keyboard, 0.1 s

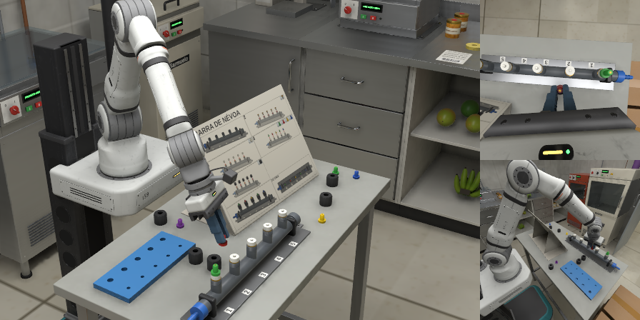R -47 862 1292, 34 93 -14, -39 1 -92, 11. Camera 987, 0 46 89, 100 1 0

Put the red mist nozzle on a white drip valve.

> d8 r4 s11 e3 x3
